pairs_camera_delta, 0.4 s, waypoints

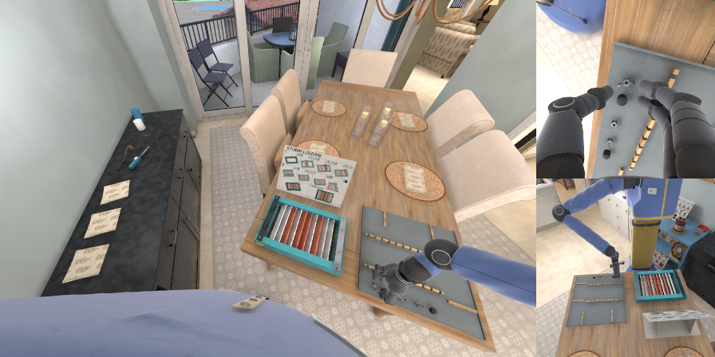R 495 473 801, 1 66 75, 20 -74 64, 39, tips 0 -31 177, 15 30 178, -15 30 178. Base. Camera 975, -1 -65 -76

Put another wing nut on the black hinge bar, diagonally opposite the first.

position x=+1 y=+17 z=+21 rotation rx=+0.5 ry=-0.4 rz=-0.3 grip=-1 thumb thumb_x=+0 thumb_y=+0 thumb_z=+0 index index_x=+0 index_y=+0 index_z=+0 middle middle_x=+0 middle_y=+0 middle_z=+0 | base forward=+0 left=+0 turn_left=+0.0
